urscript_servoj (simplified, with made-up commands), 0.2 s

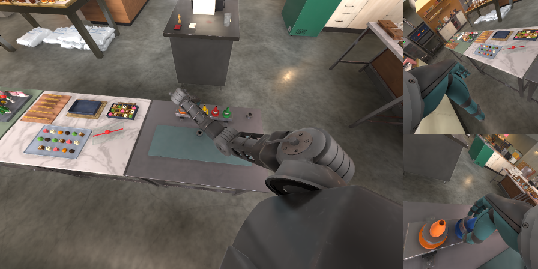R joints 29 13 13 63 -32 -90 84, 546 -545 86, 1 0 -100, -22 -97 0, 49, tips 15 14 124, 24 77 125, 5 77 125, -10 42 58. L joints 50 50 -26 114 51 -98 35, 553 292 437, 0 0 -100, -100 0 0, 96, tips 15 12 123, 21 -106 124, 4 -106 125, -13 -107 122. Torso joints 497. Base. Head -60 62. Camera 192 -56 819, 24 -41 -88, -86 -50 0
right: servoj([0.5080, 0.2303, 0.2351, 1.0947, -0.5617, -1.5713, 1.4616])
right: rq_move(126)
right: set_thumb([0.015, 0.014, 0.124])
right: set_index([0.024, 0.077, 0.125])
right: set_middle([0.005, 0.077, 0.125])
right: set_ring([-0.010, 0.042, 0.058])
left: servoj([0.8709, 0.8703, -0.4489, 1.9850, 0.8893, -1.7119, 0.6068])
left: rq_move(0)
left: set_thumb([0.015, 0.012, 0.123])
left: set_index([0.021, -0.106, 0.124])
left: set_middle([0.004, -0.106, 0.125])
left: set_ring([-0.013, -0.107, 0.122])
set_torso([0.497])
set_base([0.000, 0.000, 0.0000])
set_head([-1.0424, 1.0798])

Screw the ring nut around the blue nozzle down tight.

right: servoj([0.3270, 0.2858, 0.2187, 1.3220, -0.3638, -1.3763, 1.0659])
right: set_thumb([0.015, 0.015, 0.124])
right: set_index([0.024, 0.077, 0.126])
right: set_middle([0.006, 0.078, 0.125])
right: set_ring([-0.010, 0.040, 0.064])
left: servoj([0.8702, 0.8700, -0.4496, 1.9860, 0.8880, -1.7114, 0.6079])
set_base([0.000, 0.000, 0.0004])
set_head([-1.0411, 1.0795])
